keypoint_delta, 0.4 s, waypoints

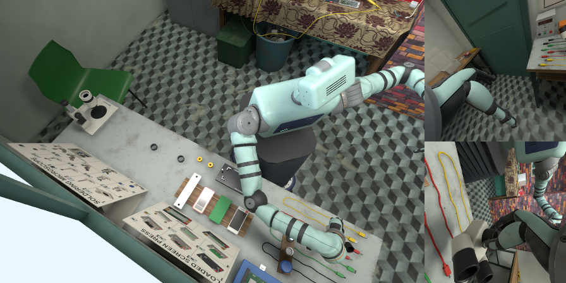R 433 1012 123, 49 86 -15, 28 1 96, 25, tips 15 22 107, 18 61 107, 2 59 109. L 800 930 371, -29 95 -13, -33 2 94, 81, tips 13 10 103, 18 -89 104, 3 -90 105. Base. Camera 1159, -5 89 46, 100 5 0

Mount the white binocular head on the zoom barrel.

R496457505509497512500498484t499531490i499484497m501486495 L500500500500500500500500500 B500500500
